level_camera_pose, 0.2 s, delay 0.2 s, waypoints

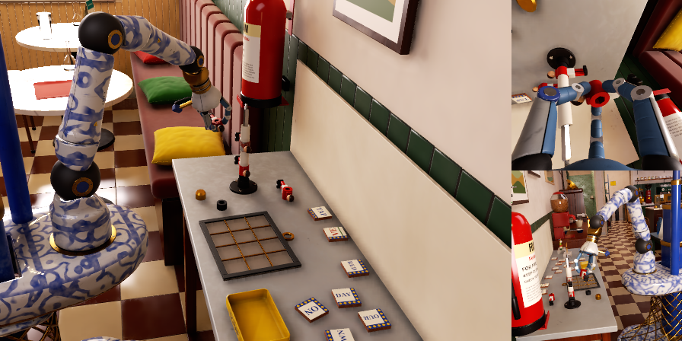R -95 640 1522, 26 89 37, 13 -41 90, 26, tips 0 -19 144, 18 8 145, -21 12 146. Base. Camera 841, 2 46 89, 100 -4 0
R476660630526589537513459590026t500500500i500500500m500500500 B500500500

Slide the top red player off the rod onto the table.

R469683635509594533511466593012t500504498i488501495m515492493 B500499500
